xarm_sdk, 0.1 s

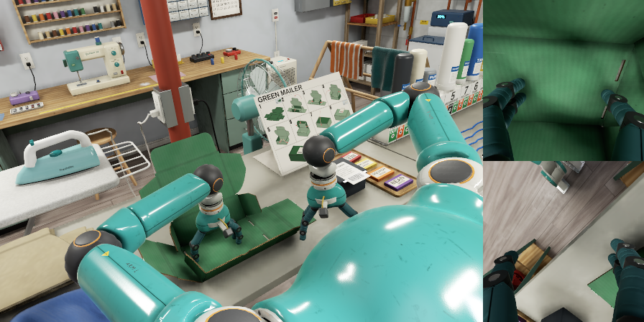R 320 -211 69, -12 -11 -99, 75 64 -16, 126, tips 0 -75 145, 12 74 146, -12 74 146. L 518 20 19, 10 -2 -99, 7 100 -1, 109, tips 0 64 145, 12 -62 146, -12 -63 147. Base. Camera -115 323 674, 73 -47 -49, -59 -80 -9
right.set_servo_cartesian([319.6, -210.8, 68.8, -170.9, 0.2, 130.6])
right.set_gripper_position(850)
right.move_thumb(0.0, -75.3, 145.3)
right.move_index(11.5, 74.3, 146.3)
right.move_middle(-11.5, 73.7, 146.2)
left.set_servo_cartesian([517.9, 20.0, 18.9, -179.3, 5.8, 175.8])
left.set_gripper_position(736)
left.move_thumb(0.0, 63.8, 145.4)
left.move_index(11.5, -62.0, 146.3)
left.move_middle(-11.5, -62.9, 146.7)
base.move(0.0, 0.0, 0.0)

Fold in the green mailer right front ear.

right.set_servo_cartesian([329.9, -209.0, 36.8, -172.4, 0.2, 128.6])
right.set_gripper_position(849)
right.move_thumb(0.0, -74.8, 145.0)
right.move_index(11.5, 74.5, 146.2)
right.move_middle(-11.5, 73.8, 146.1)
left.set_servo_cartesian([517.5, 20.0, 6.9, -178.2, 5.6, 175.7])
left.set_gripper_position(636)
left.move_thumb(0.0, 50.7, 147.5)
left.move_index(11.5, -53.0, 149.3)
left.move_middle(-11.5, -63.2, 146.7)
